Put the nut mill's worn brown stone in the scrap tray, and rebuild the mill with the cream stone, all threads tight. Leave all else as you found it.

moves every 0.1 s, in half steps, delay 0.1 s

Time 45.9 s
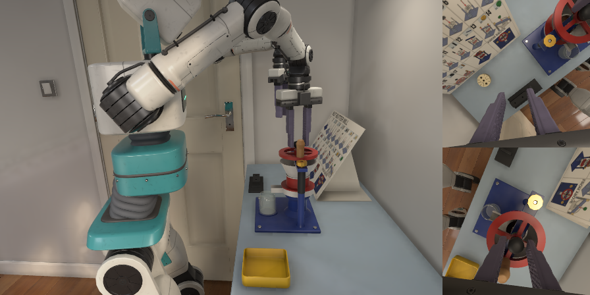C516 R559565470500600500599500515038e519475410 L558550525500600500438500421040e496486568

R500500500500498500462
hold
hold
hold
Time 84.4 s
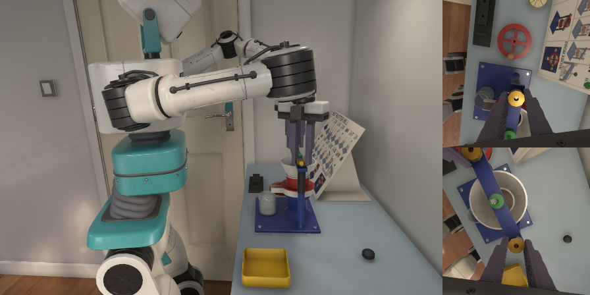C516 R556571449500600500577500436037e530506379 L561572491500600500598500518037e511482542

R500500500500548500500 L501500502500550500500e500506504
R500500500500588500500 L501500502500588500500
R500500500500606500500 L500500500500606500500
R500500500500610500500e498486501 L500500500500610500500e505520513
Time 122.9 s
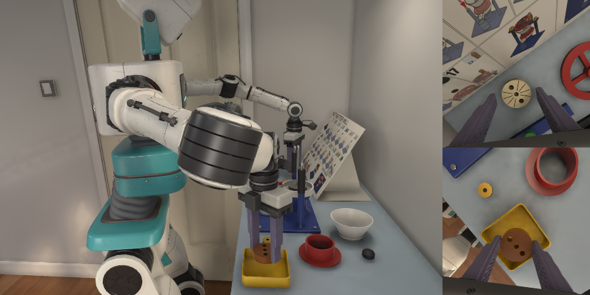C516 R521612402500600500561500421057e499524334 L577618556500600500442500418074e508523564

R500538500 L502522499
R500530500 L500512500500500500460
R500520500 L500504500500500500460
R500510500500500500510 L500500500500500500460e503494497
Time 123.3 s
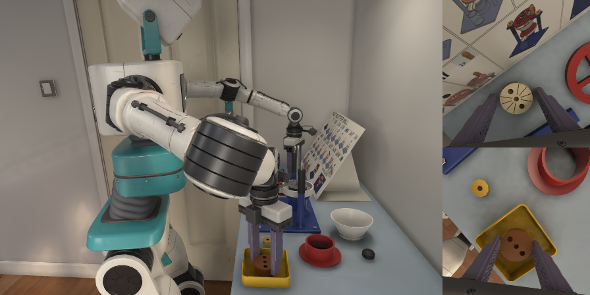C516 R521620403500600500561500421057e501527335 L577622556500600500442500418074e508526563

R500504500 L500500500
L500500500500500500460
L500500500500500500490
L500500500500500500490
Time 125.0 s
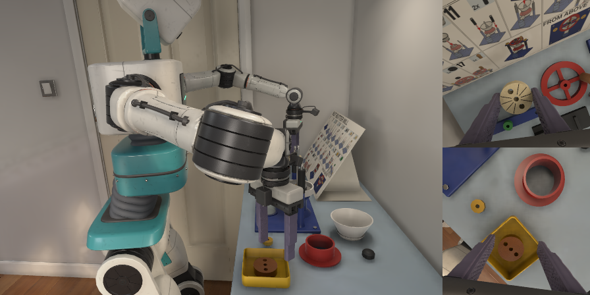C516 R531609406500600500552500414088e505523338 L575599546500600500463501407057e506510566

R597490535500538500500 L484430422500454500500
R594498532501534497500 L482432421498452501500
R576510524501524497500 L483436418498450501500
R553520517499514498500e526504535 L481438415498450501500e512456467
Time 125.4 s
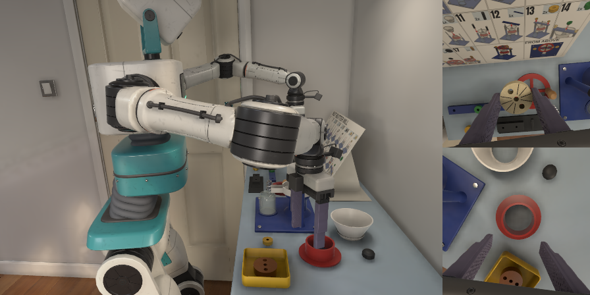C516 R552607413499600500526500403088e516524349 L572583529501600501497501400057e506501564

R525516509499506498500 L480440413499450503500
L480444413500450500500
L481448410500450500500
R499500498 L481450408498452501500e513462449
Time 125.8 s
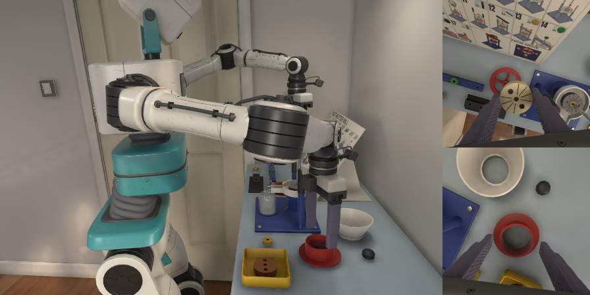C516 R559609416500600500520500402088e519525354 L567570510500600501534501406057e509492556

L480452406498456501500e511462443
L480456406500458500500e510466441
L479464405500462500500e510472437
L480474406499466498500e510478437
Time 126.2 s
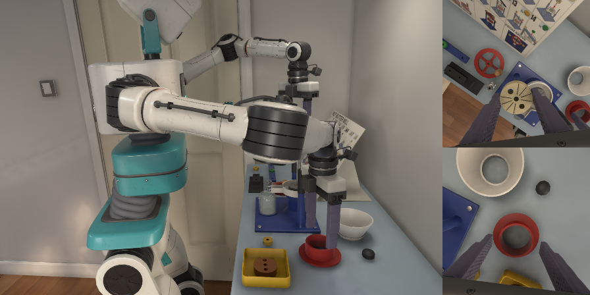C516 R559610415500600500520500402088e519525354 L563561492500600501561501421057e512484543

L483490420499474498500e508488447
L487504438498482501500e508496457
L491520465498488501500
L497528484
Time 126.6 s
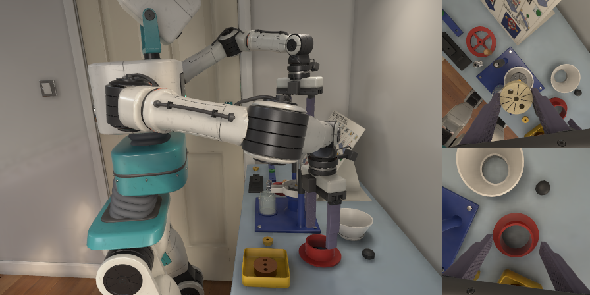C516 R559609415500600500520500402088e519525354 L559557472500600501578501438057e514481531

L500518496500498500500
L500506500
hold
hold
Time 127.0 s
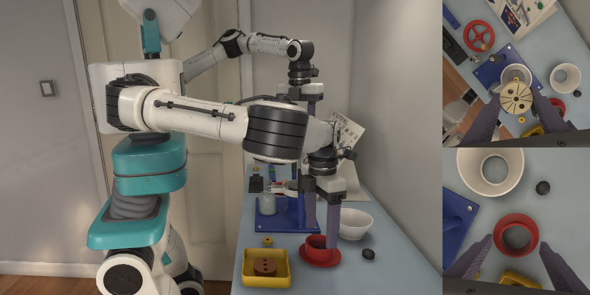C516 R559609415500600500520500402088e519525354 L559561470500600501580501440057e515482529

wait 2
L500500500
L501504502
L499510503
L498512501
L500508500
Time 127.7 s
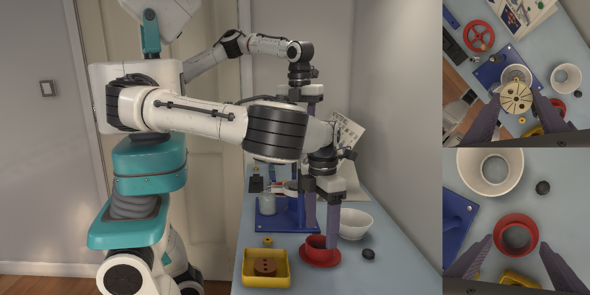C516 R559609415500600500520500402088e519525354 L559562470500600501580501440057e515483530

hold
hold
hold
R500518500 L500514500
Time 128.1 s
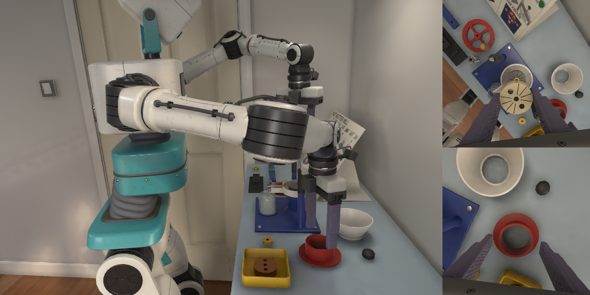C516 R559609415500600500520500402088e519525354 L559563470500600501580501440057e515483530

R500534500 L500532500
R500542500 L500548500
R503538501500502500500 L500556500
R501526502 L499562498e509524496
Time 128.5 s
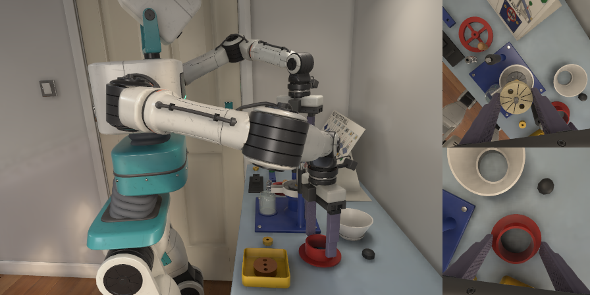C516 R559617415500600500520500402088e519527355 L559571470500600501580501440057e516486530

R500514500500500500460 L499566498e509526496
R499506498500500500460 L500566500e511530495
R500500500502500499460 L500564500e511532495
L500556500e509528496
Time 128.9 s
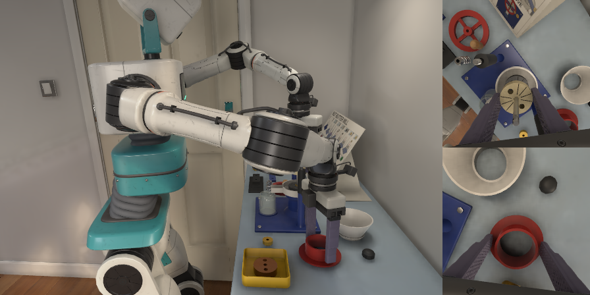C516 R559619415500600500519500402078e520529356 L559586470500600501580501440057e519492529

R500500500500500500460 L500546500e507520495
R500500500500500500490 L500528500
R500500500500500500490 L500514500
R500500500500500500490 L500508500
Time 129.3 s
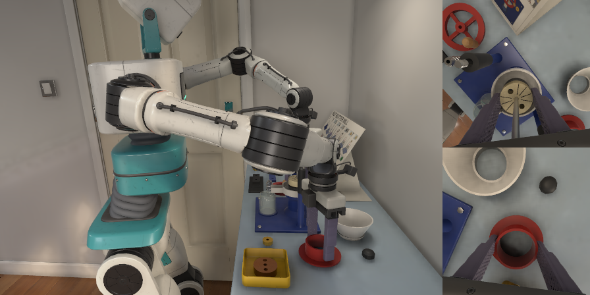C516 R559619415500600500519500402071e519529356 L559595470500600501580501440057e521497527

L500506500500500500517
L500504500
hold
hold
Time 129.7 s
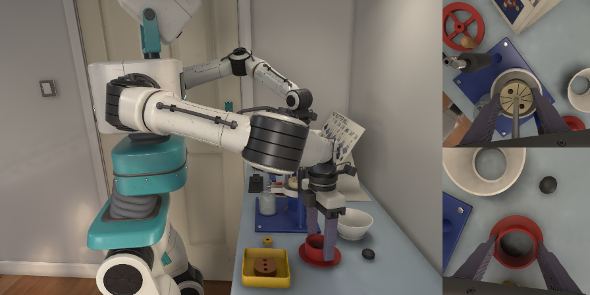C516 R559619415500600500519500402071e519529356 L559596470500600501580501440057e521498527

hold
hold
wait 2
R500476500 L500478500
R500450500500498500500 L497458499500502500500
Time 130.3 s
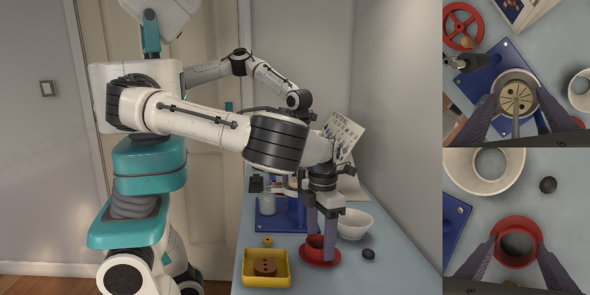C516 R559619415500600500519500402071e519529356 L559596470500600501580501440074e521498527

R502422504500494500500 L483450501500510500500
R499404507500492500500 L463456500500522500500
R500396511500490500500 L435466506500540500500e481464532
R501394517500488500500 L410480512498556501500e479466542
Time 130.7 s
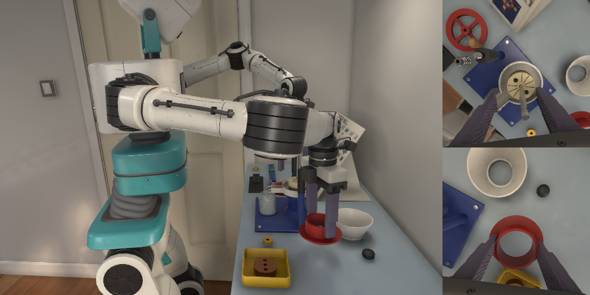C516 R559601416501600500524500403071e519523354 L553586470500600501572500431074e519493530

R499394524500488500500 L402498526498568501500e478478551
R498396531498486501500 L408514539501572502472
R500402541499484503500 L430526556501572502500
R501406549501486502500 L456534566501572502500
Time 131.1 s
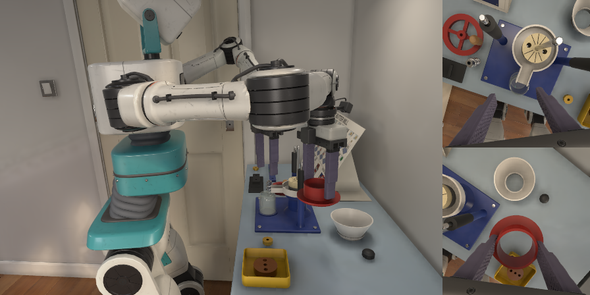C516 R559578422500600500534500406071e521513356 L533586477501600500528500404074e514488541

R502412560500486500500 L489544581501574502500
R501418569500484500500e521454560 L514548590501576502500e476534567
R499430581500484500500 L534550590500574500500e475532558
R500442587500486500500 L549546584500566500500
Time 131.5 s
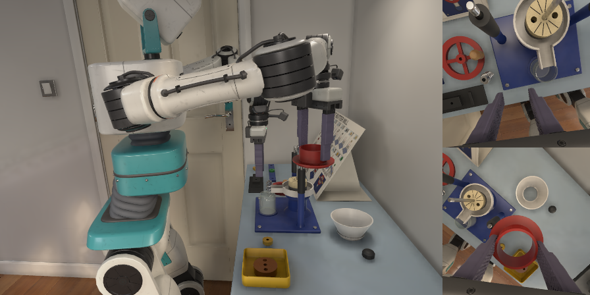C516 R559559436500600500544500410071e526504367 L532596495500600499472499404046e509494557

R499458596502488499500 L549542568502552499500
R501472600502488499500 L543536549502536499500
R501492600500488500500 L524522527502518499500
R501510593499490498500
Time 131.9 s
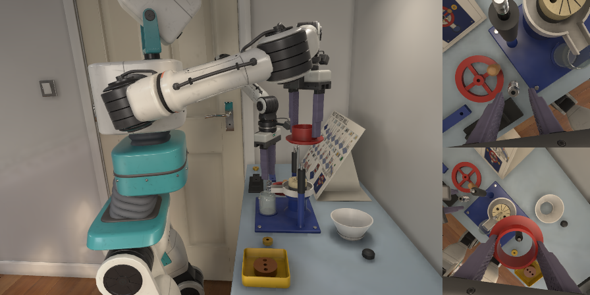C516 R559551457499600500553500415071e530498387 L541604508499600500442499419046e506501564

R498526568501494497500
R499536539
R502552514502498499500
R502566504
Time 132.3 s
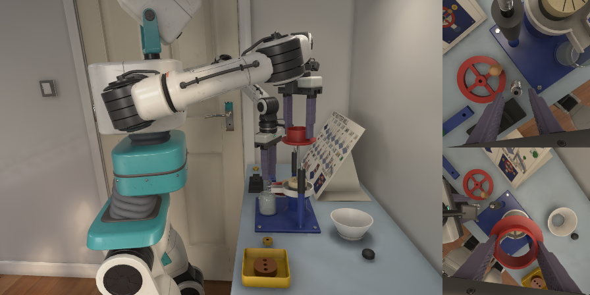C516 R559558470500600500556500417071e531500401 L542605509500600500441500419046e506502565

R500574500
R500576500
R500576500
R499574498
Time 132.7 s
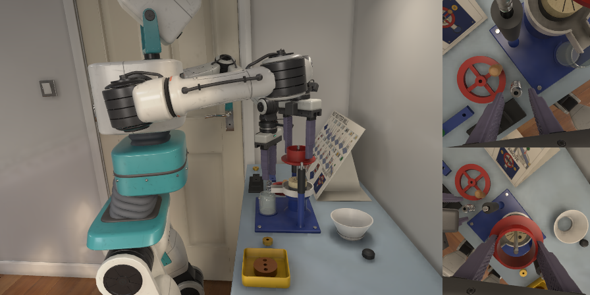C516 R559574470500600500557500418071e532508400 L542605509500600500441500419046e506502564

R499562498
R500544500
R500522500
R500506500
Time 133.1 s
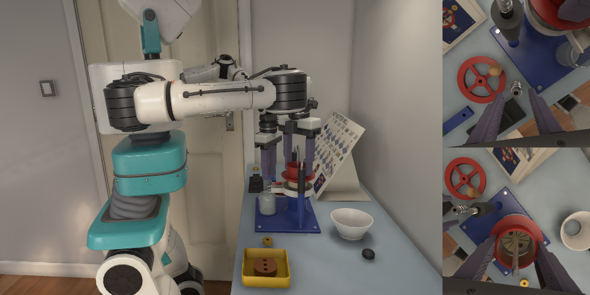C516 R559587470500600500557500418071e533515400 L542605509500600500441500419046e506502564

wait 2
R500500500
R500504500
R500512500
R498518501
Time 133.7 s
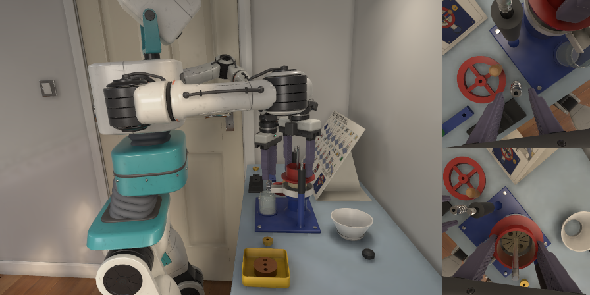C516 R559587470500600500557500418071e533516400 L542605509500600500441500419046e506502564

R498520501
R500520500
R502520499
R500518500
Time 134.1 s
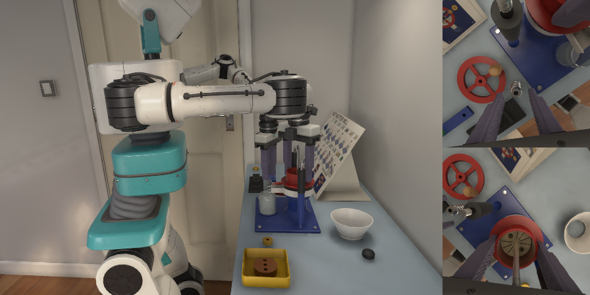C516 R559592470500600500557500418071e533518400 L542605509500600500441500419046e506502564

hold
R500508500
hold
hold
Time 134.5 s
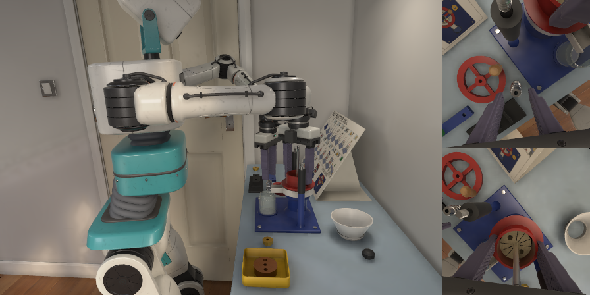C516 R559593470501600499557499418071e533518401 L542604509500600500441500419046e506502564

R498504501
R499502503 L502500499
R497502503
R498502505
R499502503
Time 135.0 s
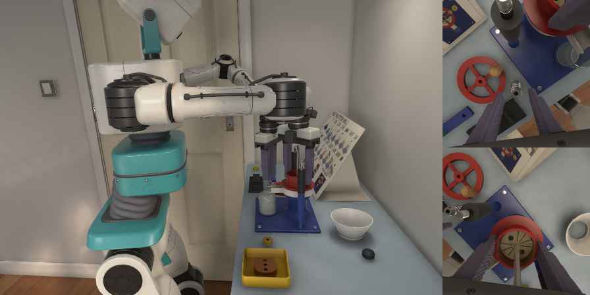C516 R559593471500600500557500418071e533519401 L542605508500600500441500419046e506502564

R499504503
R498504501
R499500498
hold
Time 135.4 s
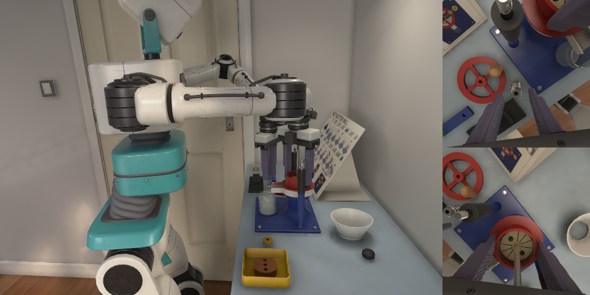C516 R559594471500600500557500418071e533519401 L542605508500600500441500419046e506502564

hold
hold
R502500499500500500517 L500512500
L500524500
R500500500 L500536500
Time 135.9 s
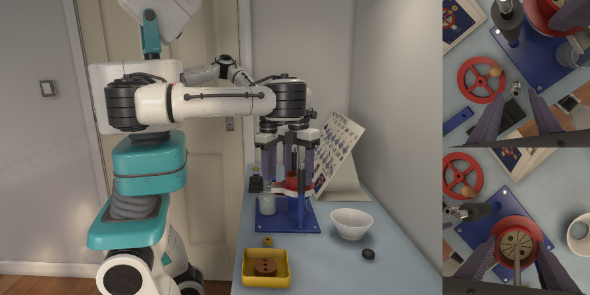C516 R559594471500600500557500418071e533519401 L542605508500600500441500419046e506502564

L500542500e505538502
L500538500e502538506
L500528500e503524501
L500518500e502510499
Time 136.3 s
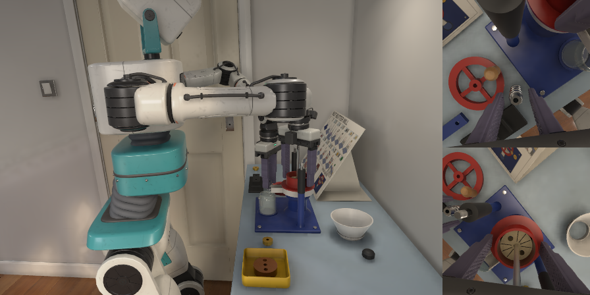C516 R559594471500600500557500418088e533519400 L542614508500600500441500419046e508509564

L500512500e503504497
hold
L500502500
hold
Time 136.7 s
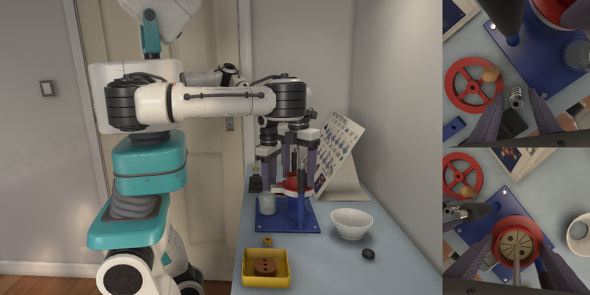C516 R559594471500600500557500418088e533519400 L542616508500600500441500419046e508511563

L500500500500500500460
L500500500500500500460
L500500500500500500460
hold
L500500500500500500460
L500500500500500500474
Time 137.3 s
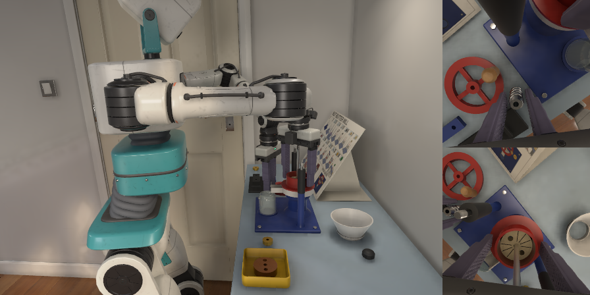C516 R559594471500600500557500418088e533519400 L542617508500600500441500419026e508511563

hold
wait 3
R500480500
R502458499500504500500
R506446499500520500500
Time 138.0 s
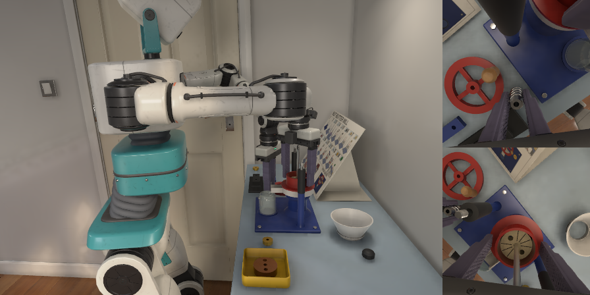C516 R559593471500600500557500418088e533518400 L542617508500600500441500419026e508511563

R515446500500540500500 L500496500
R529452496500568500500 L500478500
R541456494500590500500 L501456497
R545462489500600500500 L503432492
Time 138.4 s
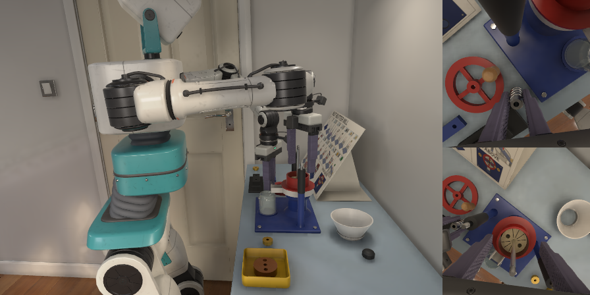C516 R562581470500600500529500404088e533513401 L542615508500600500441500419026e508510564

R544470486500602500500e497474514 L506414484
R540476483500602500500e497480508 L511406476e498454490
R538480482500600500500 L514404466e503452481
R536484478500600500500 L519406457e508454473
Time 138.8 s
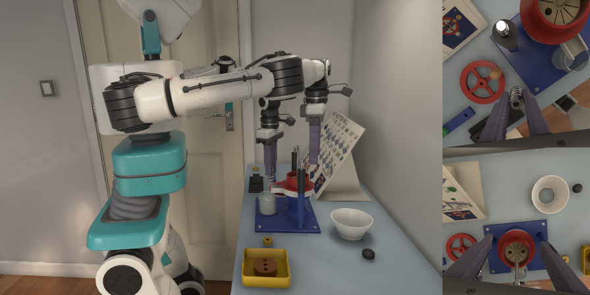C516 R572574467500600500454500411088e532508404 L543597505500600500441500419026e506502564

R535488474499602498540 L520412455e510460467
R533492471499602498500 L523414451500498500500e511460460
R531496470499600498500 L525416446
R526500469500600500500 L525420442
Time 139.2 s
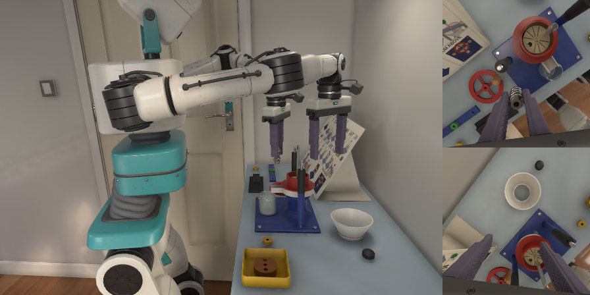C516 R580571462500600500405500468088e532507404 L548577495500600500441500419026e508492557

R523502468500602500500 L526422439
R521508467500602500500 L529426435
R518512466499600498500 L530434433e514474431
R514518466499600498500 L526450439e512480436
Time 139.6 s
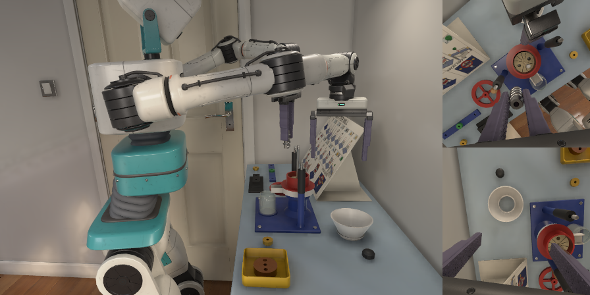C516 R585572455500600500410500544128e532507402 L554560482500600500442500419026e512486544

R512522467500600500500 L522468449e511490445
R509524470500602500500 L516494467
R508528473500602500500 L510514483
R506530473500602500500 L504514494
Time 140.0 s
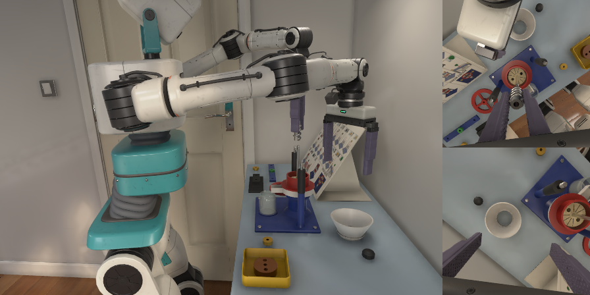C516 R588576448500600500466500594128e532508397 L558553471500600500442500419026e515484532

R504534474500600500500 L499506498498498501500
R502538475498600501500
R500540480498602501500
R501542482499602498500
